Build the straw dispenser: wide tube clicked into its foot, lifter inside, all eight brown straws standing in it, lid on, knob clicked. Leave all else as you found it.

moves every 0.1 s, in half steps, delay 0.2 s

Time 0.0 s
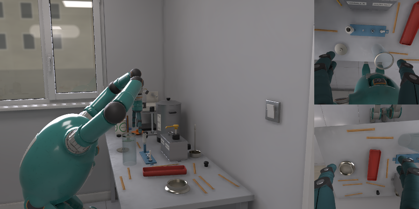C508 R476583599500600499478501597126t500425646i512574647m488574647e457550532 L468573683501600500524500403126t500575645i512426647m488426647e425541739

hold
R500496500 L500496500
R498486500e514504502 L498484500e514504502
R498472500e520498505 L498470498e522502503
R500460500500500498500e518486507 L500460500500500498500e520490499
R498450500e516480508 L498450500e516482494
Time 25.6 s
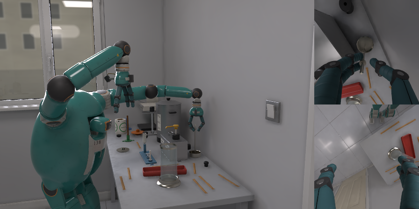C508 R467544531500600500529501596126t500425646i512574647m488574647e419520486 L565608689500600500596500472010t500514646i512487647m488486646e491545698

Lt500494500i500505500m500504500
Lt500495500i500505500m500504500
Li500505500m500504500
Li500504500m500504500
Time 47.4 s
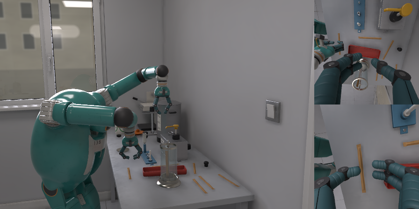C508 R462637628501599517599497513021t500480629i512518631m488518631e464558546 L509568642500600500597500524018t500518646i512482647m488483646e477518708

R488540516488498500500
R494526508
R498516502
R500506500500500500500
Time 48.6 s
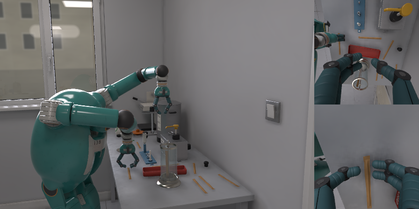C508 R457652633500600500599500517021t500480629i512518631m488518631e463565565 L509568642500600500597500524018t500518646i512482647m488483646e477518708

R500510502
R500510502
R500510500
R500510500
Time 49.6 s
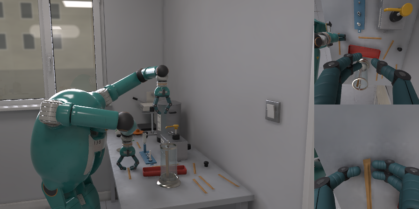C508 R457655634500600500599500517021t500480629i512519630m488518630e462567565 L509568642500600500597500524018t500518646i512482647m488483646e477518708

hold
Rt500503500i500498500m500498500
R500500502t500505500i500495500m500495500
hold
Rt500504500i500495500m500495500
Ri500495500m500495500
Rt500503500i500495500m500495500
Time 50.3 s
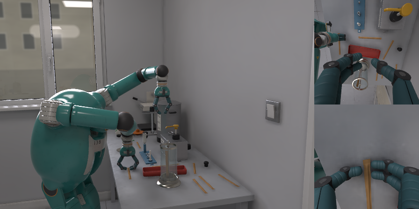C508 R457655634500600500599500517013t500484629i512515630m488515630e462567565 L509568642500600500597500524018t500518646i512482647m488483646e477518708

Rt500503500i500495500m500495500
Rt500499500i500495500m500495500
Rt500500499i500499499m500499499
Rt500502498i500498498m500499498
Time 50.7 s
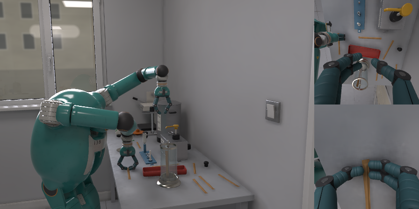C508 R457655634500600500599500517007t500486630i512511631m488510631e462567565 L509568642500600500597500524018t500518646i512482647m488483646e477518708

Ri500500499
Rt500504499i500499500m500498500 Lt500508503i500492503m500492503
Ri500498500m500498500 Lt500527506i500474505m500474505
Lt500541504i500457503m500455503
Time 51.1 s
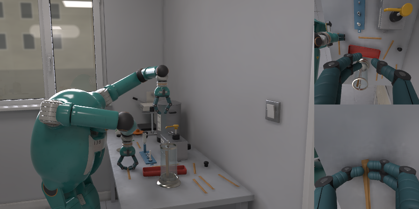C508 R457655634500600500599500517006t500487629i512509630m488510630e462567565 L509568642500600500597500524020t500519646i512481647m488482647e477518708

Lt500547498i500456498m500452498
Li500465495m500465495
Rm500497499 Lt500520494i500480495
Lt500509497
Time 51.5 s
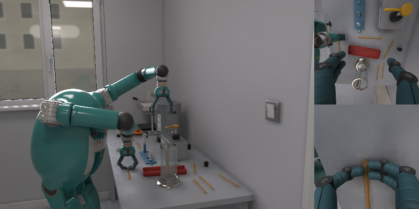C508 R457654634500600500599500517005t500487629i512509630m488509630e462567565 L509568642500600500597500524115t500567649i512436649m488433649e477518708

Rt500504498i500497499 Lm500497499
Lt500501500i500500499m500500499
R500496500 L504500498t500488500i500509500m500509500
R500488500 L512500492500502500500i500512500m500512500
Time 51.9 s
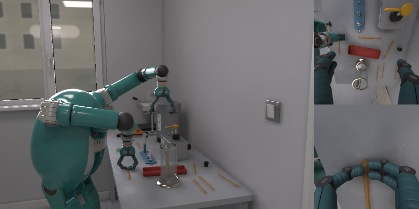C508 R457654634500600500599500517005t500487629i512509630m488509630e462567565 L509568642500600500597500524126t500575646i512427647m488427647e477518708

R504472496504500500500 L520500485t500490499i500512500m500511500
R510452490510502500500 L529500479500504500500t500493499i500511499m500511499
R519432481518504499500 L539500475500506500500t500494500i500511500m500511500
R525418475526506499500 L547502469500506500500t500494500i500511500m500511500
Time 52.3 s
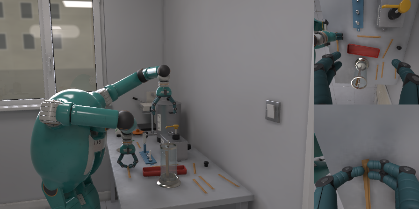C508 R458648633500600503599499516005t500487629i512509631m488509631e463564561 L513568639500600500598500522104t500562646i512441647m488440647e479519705

R531410467532506499500e501460394 L553502466500506500500t500494500i500512499m500512500
R535410463536508499500e491466386 L557502462500506498500t500493499i500512495m500512496
R537408463538508497500 L559506464500508498500t500492500i500512491m500511492
R535410463536508499500 L557514472500508500500t500491500i500514485m500513485
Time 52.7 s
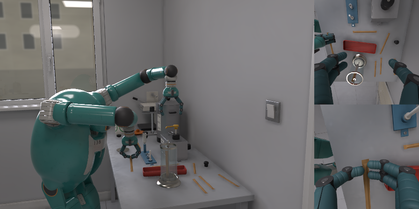C508 R464630627503597526599494511005t500487629i512509631m488509631e464556539 L524568632499600500599500517082t500554646i512455645m488455646e485520694

R537408463536508499500 L551522484500508500500t500491497i500512488m500511487
R537410463538508499500i500496498m500496498 L546528493500508498500t500491494i500511492m500511491
R535410463538508497500 L540538505500508498500t500491490i500510497m500510496
R535408463538508497500e454496419 L534548515500508500500t500489487i500512499m500510499
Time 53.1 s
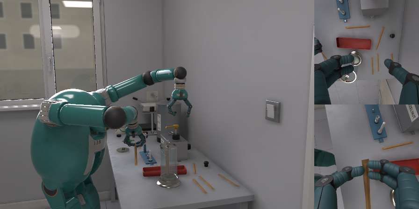C508 R472610620506586551600491502005t500487629i512509631m488509631e456554516 L536572628499600500599501511056t500544643i512471631m488470631e490523685

R537410465536508499500 L529554525500508500500t500489489i500512500m500512500
R537410465538508499500 L529560531498508498500t500491493i500505500m500510500
R537408465538508497500 L527560535498508498500t500493497i500505500m500505500
R535412463538508497500 L525562535500508500500t500494500m500504500
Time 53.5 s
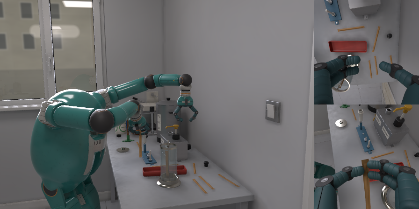C508 R480589612511568572599490493005t500487629i512509631m488509631e447554501 L542584632499600500600500505031t500531630i512483631m488482631e492529687

R537416463538508499500 L525562533500508500500t500495500e502524510
R541418461538508499500 L525564535500508500500t500493500
R545432457538508497500 L525562535500508500500t500493500
R554456450538508499500 L523566535500506500500t500494500
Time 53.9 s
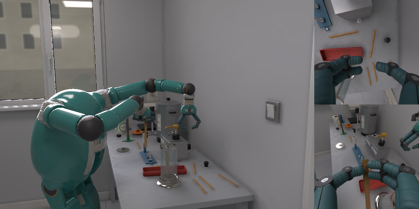C508 R488570605517545588598492485005t500487629i512509631m488509631e438559493 L548597640499600500600501499021t500524629i512485630m488485631e492535689

R564476442538508499500 L523562531500506498500t500495500
R570490436536508497500 L521558527500506498500t500499500i500501500m500501500
R570500436534508497500 L517558523500506500500
R564504442532508499500e493564520 L513558520500504500500t500499500
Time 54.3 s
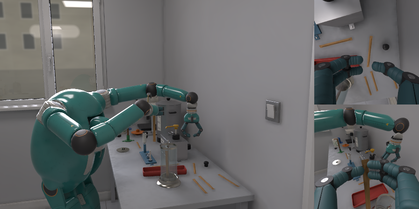C508 R500562594523523595597495478005t500487629i512509631m488509631e435570491 L552609646500600500600500494015t500518630i512485630m488486631e493541690

R549504455524506499500 L510554514500504500500t500498500i500499500m500499500
R533504471516504498500 L506552508i500499500
R516502486508502498500 L504550504
R506502494504502500500 L500550502
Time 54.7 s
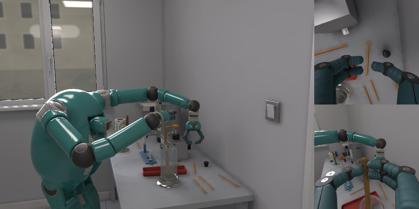C508 R513562583527501596596499473005t500487629i512509631m488509631e433586496 L555623650499600500600501491014t500517630i512486630m488486631e494549689

L500548500
L500550500
L500550500
L500550500
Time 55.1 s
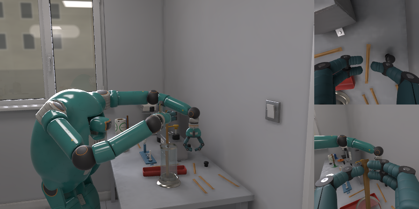C508 R513563582528500596596500472005t500487629i512509631m488509631e433587496 L555634650499600500600501491014t500516630i512485630m488485631e495555688

L500546500
L500542500
L500536500
L498532500
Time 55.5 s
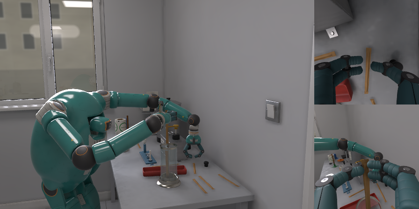C508 R513563582528500596596500472005t500487629i512509631m488509631e433587496 L556644650499600500600501491014t500516630i512485630m488485631e495561686

L500524500
L500518500
L500510500
L500504500
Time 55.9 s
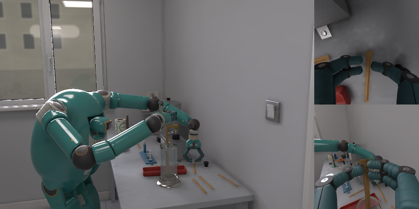C508 R513563582528500596596500472005t500487629i512509631m488509631e433587496 L555649650499600500600501491014t500516630i512485630m488485631e495564684

hold
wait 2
R504504500
R508510502
R510522502
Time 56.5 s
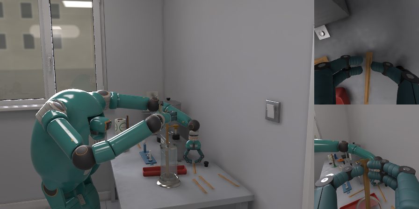C508 R513563582528500596596500472005t500487629i512509631m488509631e433587496 L555650650499600500600501491014t500516630i512485630m488485631e495564684

R512536500
R510556500
R506572500
R502578500
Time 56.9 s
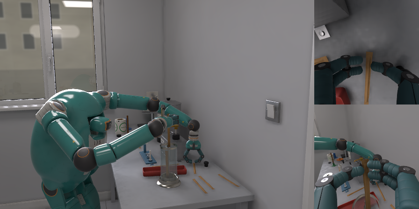C508 R516571582528500596596500472005t500487629i512509631m488509631e433591499 L555650650499600500600501491014t500516630i512485630m488485631e495564684

R500582500e486534516
R502582500
R502576500i500497498m500497498
R500560500t500501499i500499499m500499499
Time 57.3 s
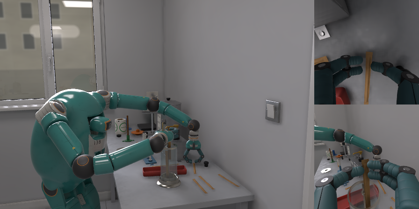C508 R516588582528500596596500472005t500487629i512509631m488509631e430599503 L556650650500600500600500491014t500516630i512485630m488485631e495564684

R500536500t500499500i500501500m500501500
R500516500t500498500i500502500m500502500
Rt500496500i500504500m500504500
Rt500493500i500509500m500509500
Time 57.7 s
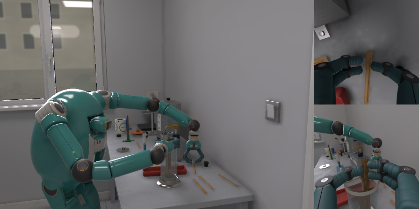C508 R516597582528499596596500472006t500486629i512509630m488510630e429603506 L555650650499600500600501491014t500516630i512485630m488485631e495564684

R500500500t500495500
hold
hold
hold
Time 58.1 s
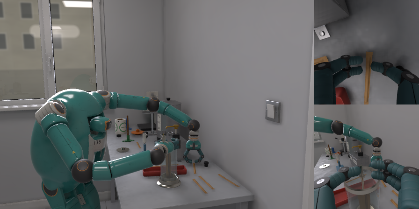C508 R516597582528500596596500472020t500480629i512518630m488518630e429604506 L555650650499600500600501491014t500516630i512485630m488485631e495564684

hold
L502502500
L504504500
L506506500
L508506502
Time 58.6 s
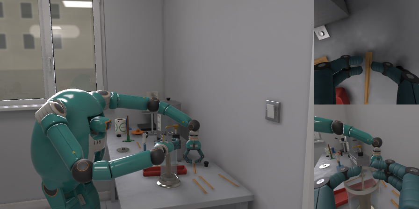C508 R516597582528500596596500472021t500480629i512519631m488519631e428604506 L556650650499600500600501491014t500516630i512485630m488485631e495565684

L506508502
L502508502
L500510500
L500510500
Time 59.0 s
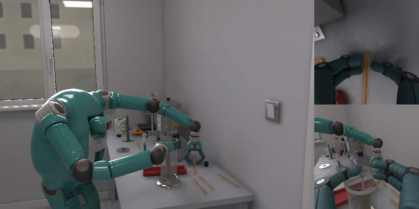C508 R516597582528500596596500472021t500480629i512519631m488519631e428603506 L557652651499600500600501491014t500516630i512485630m488485631e495566682

L500510498
L500510500
L500500500
hold
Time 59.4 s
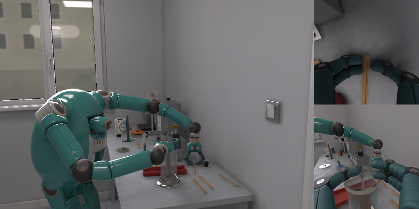C508 R516597582528500596596500472021t500480629i512519631m488519631e429603506 L557654651500600500600500491013t500516629i512485630m488485630e495568681

hold
hold
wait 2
Lt500497500i500503500m500503500
L500500498t500495500i500505500m500505500
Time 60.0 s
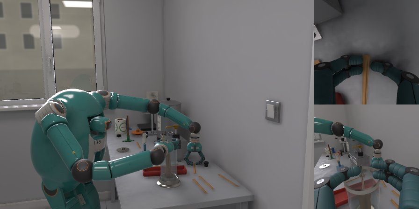C508 R516597582528500596596500472021t500480629i512519631m488519631e428604506 L557654651499600500600501491013t500516629i512485630m488485630e495567681

hold
Lt500496500i500505500m500505500
Lt500501500i500500499m500501500
Lt500499499i500501499m500501499
Lt500499498m500501498
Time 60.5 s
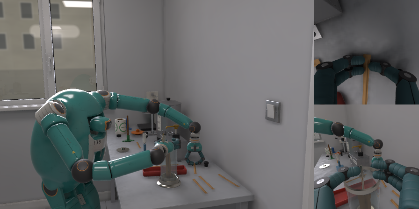C508 R516597582528500596596500472021t500480629i512519631m488519631e429603506 L557653650500600500600500491006t500512629i512489631m488489631e495567681

Lt500497499i500502500m500502499
Li500502499
hold
L500500500
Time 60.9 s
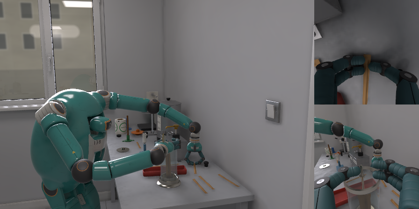C508 R516597582528500596596500472021t500480629i512519631m488519631e428604506 L557653650499600500600501491005t500512629i512489630m488489630e495567681

R498496494 L500494500
R494492484 L498484498500498500500
R491484468 L494466494500494504500t500497498i500503499m500503499
R485478456 L486454486502492508500
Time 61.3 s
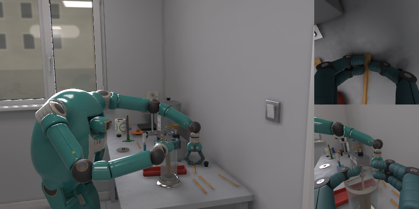C508 R516596581528500596596500472021t500480629i512519631m488519631e428603505 L557652650499600500600501492005t500512629i512489630m488489630e495566682

R476470441 L477444475504486514500t500495497i500504498m500504498
R466466431 L467440469505480520500
R456464423 L463436463505476524500
R448464418e446478448 L459438461505474526500
